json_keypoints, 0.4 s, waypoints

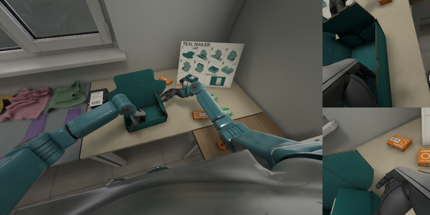R 544 -119 86, -12 90 -41, 86 -11 -49, 49, tips 15 3 124, 15 90 125, 6 43 74. L 418 58 36, -25 28 -93, -61 70 38, 69, tips 15 11 123, 15 -102 125, 6 -43 74. Base. Head -13 56. Camera 121 -15 617, 55 -12 -82, -22 -98 0
{"right": {"points": [558.9, -227.6, 134.8, 514.4, -115.4, 102.7, 574.1, -122.9, 68.4], "thumb": [15.1, 2.7, 124.4], "index": [15.2, 90.4, 124.9], "middle": [6.2, 43.5, 74.4]}, "left": {"points": [447.4, 24.0, 147.1, 390.5, 89.0, 52.8, 444.5, 27.3, 19.2], "thumb": [15.4, 10.8, 122.9], "index": [15.4, -102.4, 124.9], "middle": [6.5, -43.3, 74.4]}, "base": [0.0, 0.0, 0.000], "head": [-0.220, 0.971]}

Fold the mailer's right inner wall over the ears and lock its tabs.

{"right": {"points": [552.5, -189.1, 120.9, 510.0, -74.7, 94.7, 567.3, -82.4, 57.9], "thumb": [15.3, 3.0, 124.5], "middle": [6.2, 43.5, 74.5]}, "left": {"points": [448.6, 23.0, 138.8, 388.2, 92.3, 48.2, 445.3, 26.8, 9.8], "thumb": [14.3, 11.8, 122.9], "index": [16.4, -116.4, 118.9], "middle": [6.5, -43.4, 74.6]}, "base": [0.0, -0.2, -0.001]}
